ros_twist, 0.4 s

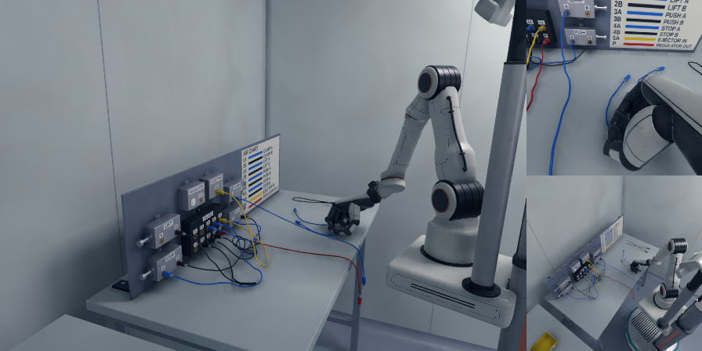R 477 -47 855, 4 50 -86, 100 -6 0, 0, tips 25 56 155, 27 74 157, 9 63 94, -14 59 83, -31 57 75. Base. Camera -225 1230 1471, 62 -74 -26, -77 -64 1

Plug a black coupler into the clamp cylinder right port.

twist: {linear: {x: -0.003, y: 0.001, z: -0.006}, angular: {x: 0.00, y: 0.00, z: 0.00}}
gripper: {position: 0.000}
thumb: {thumb_x: 0.000, thumb_y: 0.000, thumb_z: 0.000}
index: {index_x: 0.000, index_y: 0.000, index_z: 0.000}
middle: {middle_x: 0.000, middle_y: 0.000, middle_z: 0.000}
ring: {ring_x: -0.002, ring_y: 0.000, ring_z: 0.003}
little: {little_x: 0.000, little_y: 0.000, little_z: 0.000}
cmd_vel: {linear: {x: 0.000, y: 0.000}, angular: {z: 0.000}}
